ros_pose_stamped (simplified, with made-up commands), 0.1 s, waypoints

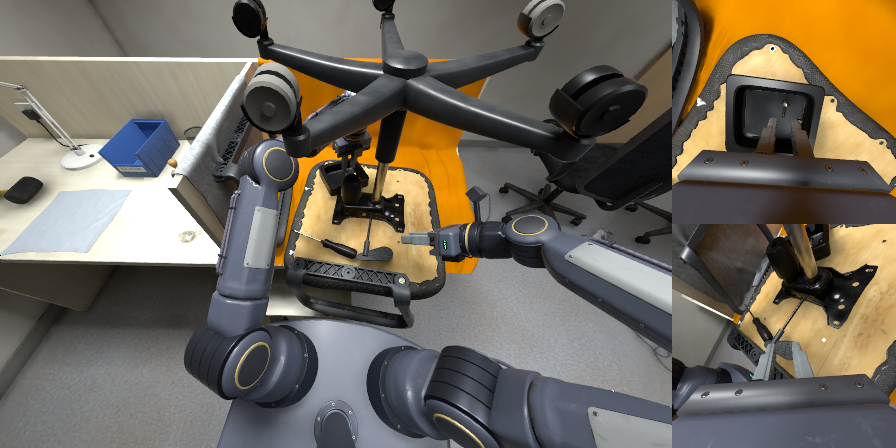R 351 -123 193, 32 70 -64, 59 -68 -44, 23. L 655 61 137, 10 8 -99, 54 -84 -1, 20. Base. Head 9 54. Camera 44 10 649, 57 9 -81, 15 -99 0
right_pose: {position: {x: 0.3512, y: -0.1231, z: 0.1925}, orientation: {x: -0.874, y: -0.238, z: -0.272, w: 0.325}}
right_gripper: {position: 0.0230}
left_pose: {position: {x: 0.6551, y: 0.0611, z: 0.1372}, orientation: {x: -0.957, y: -0.283, z: -0.058, w: 0.024}}
left_gripper: {position: 0.0204}
base: {forward: 0.0000, left: 0.0000, turn_left: 0.000}
head: {pan: 0.151, tilt: 0.951}

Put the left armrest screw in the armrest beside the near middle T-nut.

right_pose: {position: {x: 0.3509, y: -0.1226, z: 0.1927}, orientation: {x: -0.874, y: -0.241, z: -0.274, w: 0.321}}
left_pose: {position: {x: 0.6556, y: 0.0613, z: 0.1334}, orientation: {x: -0.957, y: -0.284, z: -0.060, w: 0.024}}
base: {forward: 0.0002, left: 0.0000, turn_left: 0.000}
head: {pan: 0.149, tilt: 0.951}
